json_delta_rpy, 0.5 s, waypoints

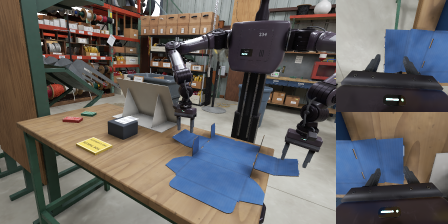R 441 -217 50, 0 9 -100, 1 -100 -9, 66. L 439 284 50, 0 -9 -100, 1 -100 9, 66. Base. Camera 1288 202 427, -81 -51 -29, -55 83 6

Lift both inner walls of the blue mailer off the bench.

{"right": {"position": {"x": 1.7, "y": 6.7, "z": -24.8}, "rotation": {"roll": 0.5, "pitch": 0.0, "yaw": -0.1}}, "left": {"position": {"x": 1.0, "y": -7.0, "z": -25.0}}, "base": {"forward": -0.1, "left": 0.1, "turn_left": 0.0}}
